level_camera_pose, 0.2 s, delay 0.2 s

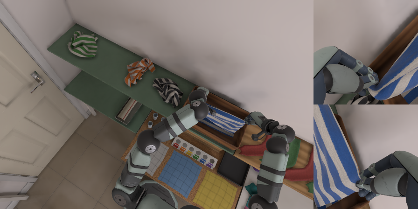R 487 802 287, -6 100 4, -8 -5 100, 0, tips 14 44 103, 20 48 107, 3 34 102, -11 38 102. L 269 799 400, 6 100 0, -50 3 -87, 0, tips 17 -40 104, 18 -46 107, 3 -37 105, -10 -38 102. Base. Camera 1431, 5 91 42, 100 -6 0
R622700322494600504492495600000t500500500i500500500m500500500r500500500 L567700350506600500450503413000t500500500i500500500m500500500r500500500 B500500500

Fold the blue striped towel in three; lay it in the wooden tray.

R621705321496600505496494600000t503526485i495474488m501497497 L567704349505600502450504413000t501472484i497523489m501508495
